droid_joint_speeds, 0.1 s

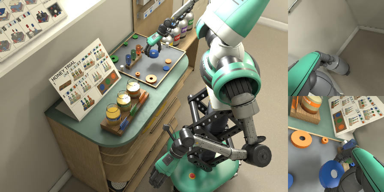R joints 38 112 -74 119 -58 15 137, 324 -434 904, 1 -1 -100, 92 40 0, 65, tips 15 6 125, 24 86 126, 6 86 125, -10 42 56, -22 42 51. L joints -24 40 34 133 29 -87 38, 350 455 969, -1 1 -100, -82 -57 0, 96, tips 15 12 123, 21 -106 124, 4 -106 125, -12 -107 122, -28 -104 102. Torso joints 318. Base. Camera 448 1001 2083, -3 -67 -74, -100 5 -1

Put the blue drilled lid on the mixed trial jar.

[-0.13, -0.29, 0.69, 0.18, -0.92, 0.48, 0.86, 0.48, 0.000, 0.000, 0.000, 0.000, 0.000, 0.000, 0.000, 0.000, 0.000, 0.000, 0.000, 0.000, 0.000, 0.000, 0.000, 0.00, 0.00, -0.01, -0.01, 0.00, 0.01, 0.00, 0.00, 0.000, 0.000, 0.000, 0.000, 0.000, 0.000, 0.000, 0.000, 0.000, 0.000, 0.000, 0.000, 0.000, 0.000, 0.000, 0.002, 0.000, 0.000, 0.00]
